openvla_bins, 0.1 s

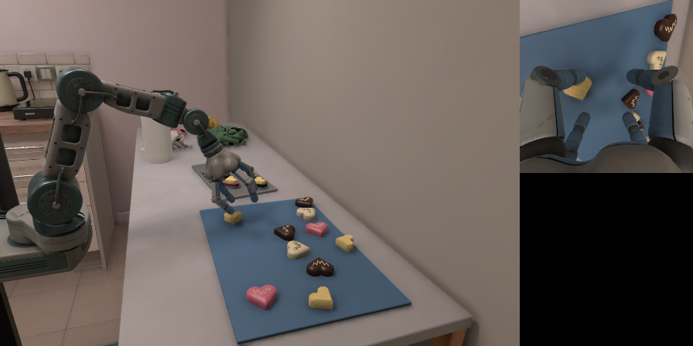R -54 73 1019, 47 82 31, 64 -8 -76, 90, tips 0 -55 158, 54 0 157, 0 54 157, -54 0 157. Base. Camera 517, 1 -94 -35

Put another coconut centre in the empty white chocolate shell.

126 127 130 128 103 120 145 128 128 128 128 128 128 128 128 128 128 128 128 128 128 128
